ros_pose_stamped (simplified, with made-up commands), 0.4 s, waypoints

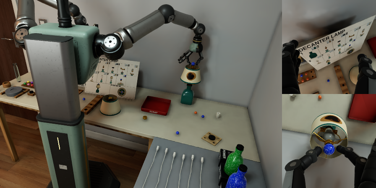R 504 -706 328, 1 0 -100, -11 99 0, 32, tips 0 -26 145, 23 99 132, 0 24 146, -23 100 131. L 514 2 383, 49 -30 -82, -52 -85 0, 126, tips 0 76 145, 23 -74 147, 0 -74 147, -23 -74 147. Base. Camera -942 -533 826, 87 12 -48, 16 -99 5
right_pose: {position: {x: 0.5044, y: -0.7059, z: 0.3275}, orientation: {x: -0.056, y: 0.998, z: -0.001, w: 0.005}}
right_gripper: {position: 0.0319}
right_thumb: {thumb_x: 0.0000, thumb_y: -0.0256, thumb_z: 0.1447}
right_index: {index_x: 0.0230, index_y: 0.0993, index_z: 0.1321}
right_middle: {middle_x: 0.0000, middle_y: 0.0240, middle_z: 0.1462}
right_ring: {ring_x: -0.0230, ring_y: 0.1002, ring_z: 0.1310}
left_pose: {position: {x: 0.5138, y: 0.0015, z: 0.3835}, orientation: {x: 0.917, y: -0.259, z: 0.290, w: 0.084}}
left_gripper: {position: 0.1261}
left_thumb: {thumb_x: 0.0000, thumb_y: 0.0757, thumb_z: 0.1449}
left_index: {index_x: 0.0230, index_y: -0.0740, index_z: 0.1466}
left_middle: {middle_x: 0.0000, middle_y: -0.0740, middle_z: 0.1466}
left_ring: {ring_x: -0.0230, ring_y: -0.0740, ring_z: 0.1466}
base: {forward: 0.0000, left: 0.0000, turn_left: 0.000}

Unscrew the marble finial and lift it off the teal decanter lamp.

right_pose: {position: {x: 0.5044, y: -0.7066, z: 0.3283}, orientation: {x: 0.369, y: 0.929, z: -0.002, w: 0.004}}
right_gripper: {position: 0.0230}
right_thumb: {thumb_x: 0.0000, thumb_y: -0.0215, thumb_z: 0.1447}
right_index: {index_x: 0.0230, index_y: 0.1026, index_z: 0.1289}
right_middle: {middle_x: 0.0000, middle_y: 0.0200, middle_z: 0.1462}
right_ring: {ring_x: -0.0230, ring_y: 0.1020, ring_z: 0.1290}
left_pose: {position: {x: 0.5135, y: 0.0016, z: 0.3836}, orientation: {x: 0.917, y: -0.259, z: 0.290, w: 0.084}}
